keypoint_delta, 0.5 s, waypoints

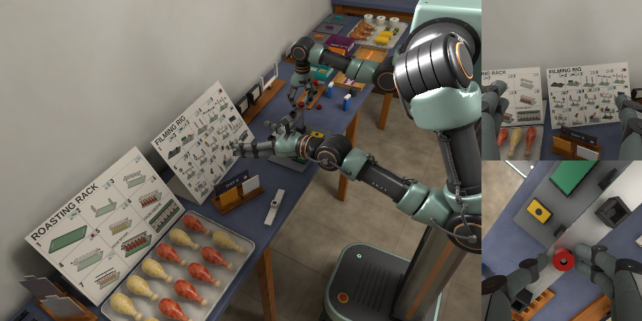R 161 831 1164, 0 100 -1, -98 0 -20, 31, tips 0 -24 145, 12 24 147, -12 24 146. L -31 617 726, -81 18 56, 59 11 80, 126, tips 0 75 145, 12 -74 147, -12 -74 147. Base. Camera 1000, -8 69 72, 99 11 0

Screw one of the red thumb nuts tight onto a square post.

R497500502464501543537500456t500500500i500500500m500500500 L500500500500500500500500500 B500500500
